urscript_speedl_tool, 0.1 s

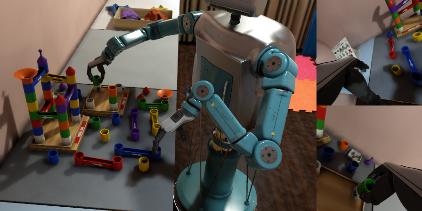R -276 836 1425, -1 100 -3, -95 0 32, 30, tips 16 23 124, 21 68 125, 4 66 125. L 71 746 853, 0 100 0, 86 0 51, 96, tips 15 12 123, 21 -106 124, 4 -106 125. Base. Camera 1663, 2 57 82, 100 -4 0

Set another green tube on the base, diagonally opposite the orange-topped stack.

speedl(in_tool([-0.005, -0.005, 0.032, 0.00, 0.00, 0.00]), a=5) # right
rq_move(216) # right
set_thumb([0.000, 0.000, 0.000]) # right
set_index([0.000, 0.000, 0.000]) # right
set_middle([0.000, 0.000, 0.000]) # right
speedl(in_tool([0.000, 0.000, 0.000, 0.00, 0.00, 0.00]), a=5) # left
rq_move(0) # left
set_thumb([0.000, 0.000, 0.000]) # left
set_index([0.000, 0.000, 0.000]) # left
set_middle([0.000, 0.000, 0.000]) # left
set_base([0.000, 0.000, 0.00])
